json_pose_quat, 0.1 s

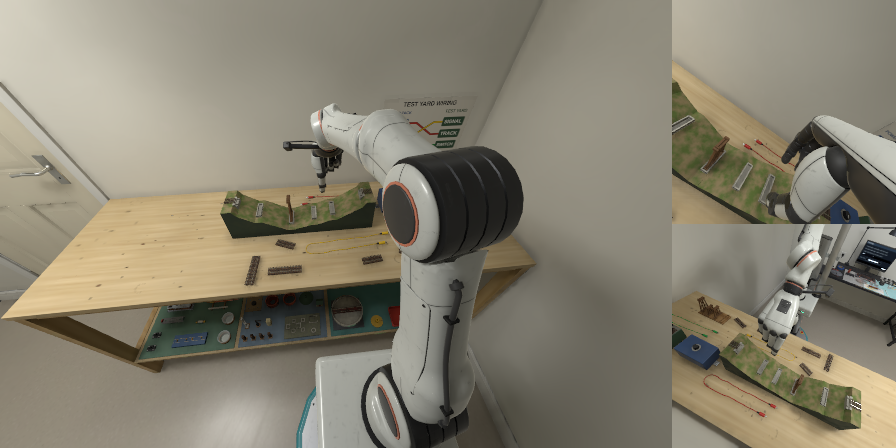R 713 131 242, 1 1 -100, 100 1 1, 34, tips 21 28 176, 21 105 178, 9 62 105, -14 57 94, -31 56 83. Base. Camera 22 149 726, 69 -7 -72, -10 -99 0
{"arm": {"position": [0.713, 0.131, 0.242], "rotation": [0.001, 0.702, 0.712, 0.009], "gripper": 0.034, "thumb": [0.021, 0.028, 0.176], "index": [0.021, 0.105, 0.178], "middle": [0.009, 0.062, 0.105], "ring": [-0.014, 0.057, 0.094], "little": [-0.031, 0.056, 0.083]}, "base": [0.000, 0.000, 0.000]}

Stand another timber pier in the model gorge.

{"arm": {"position": [0.700, 0.077, 0.248], "rotation": [0.000, 0.703, 0.711, 0.004], "little": [-0.030, 0.055, 0.085]}}
